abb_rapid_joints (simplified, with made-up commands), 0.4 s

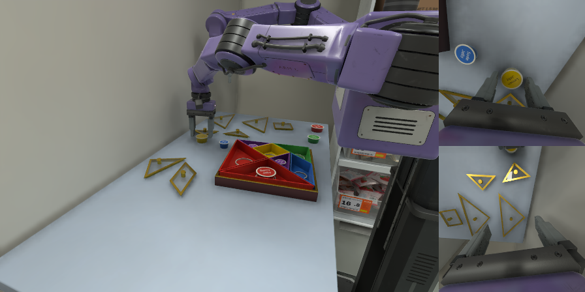R joints 128 42 48 82 90 97 -107, 570 -291 201, 0 0 -100, 96 27 0, 94. L joints 97 -15 57 47 -36 -84 -2, 553 -97 32, 0 0 -100, 99 16 0, 57. Torso joints 726. Base. Camera 192 675 355, 32 -86 -40, -93 -36 1
T_ROB_R: MoveAbsJ [128.3,41.8,47.8,82.5,90.0,96.8,-107.1], v10, fine, tool0;
T_ROB_R: g_MoveTo 94.0;
T_ROB_L: MoveAbsJ [96.8,-14.8,57.0,46.6,-35.9,-83.6,-2.3], v10, fine, tool0;
T_ROB_L: g_MoveTo 57.1;
Set_torso [726.1];
Set_base [0.0,0.0,0.0];

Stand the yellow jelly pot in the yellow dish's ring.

T_ROB_L: MoveAbsJ [96.1,-15.2,56.6,45.7,-36.1,-83.2,-2.7], v20, fine, tool0;
T_ROB_L: g_MoveTo 43.1;
Set_base [-0.1,0.0,0.0];
